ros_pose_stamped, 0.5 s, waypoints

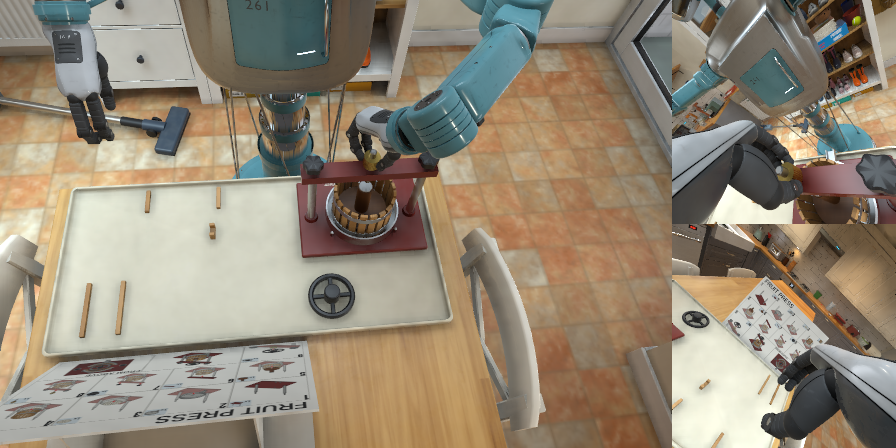R 423 -269 289, 0 0 -100, 100 0 0, 44, tips 15 17 124, 21 76 125, 4 77 125. L 460 139 212, 0 -1 -100, 82 57 0, 20, tips 17 -28 124, 22 -64 125, 4 -63 125. Base. Camera 932 -12 860, -47 10 -88, 10 99 6
right_pose: {position: {x: 0.4232, y: -0.2695, z: 0.2886}, orientation: {x: 0.708, y: 0.706, z: 0.001, w: 0.001}}
right_gripper: {position: 0.0442}
right_thumb: {thumb_x: 0.0152, thumb_y: 0.0171, thumb_z: 0.1244}
right_index: {index_x: 0.0211, index_y: 0.0761, index_z: 0.1253}
right_middle: {middle_x: 0.0045, middle_y: 0.0766, middle_z: 0.1252}
left_pose: {position: {x: 0.4596, y: 0.1387, z: 0.2121}, orientation: {x: 0.462, y: 0.887, z: -0.003, w: 0.004}}
left_gripper: {position: 0.0202}
left_thumb: {thumb_x: 0.0165, thumb_y: -0.0282, thumb_z: 0.1238}
left_index: {index_x: 0.0222, index_y: -0.0635, index_z: 0.1249}
left_middle: {middle_x: 0.0042, middle_y: -0.0634, middle_z: 0.1252}
base: {forward: 0.0000, left: 0.0000, turn_left: 0.000}

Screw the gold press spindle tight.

right_pose: {position: {x: 0.4237, y: -0.2692, z: 0.2882}, orientation: {x: 0.708, y: 0.707, z: 0.001, w: 0.000}}
right_gripper: {position: 0.0444}
right_thumb: {thumb_x: 0.0153, thumb_y: 0.0165, thumb_z: 0.1243}
right_index: {index_x: 0.0212, index_y: 0.0756, index_z: 0.1252}
left_pose: {position: {x: 0.4601, y: 0.1393, z: 0.2126}, orientation: {x: 0.794, y: 0.608, z: -0.001, w: -0.001}}
left_gripper: {position: 0.0055}
left_thumb: {thumb_x: 0.0158, thumb_y: -0.0488, thumb_z: 0.1170}
left_index: {index_x: 0.0209, index_y: -0.0499, index_z: 0.1200}
left_middle: {middle_x: 0.0046, middle_y: -0.0555, middle_z: 0.1221}
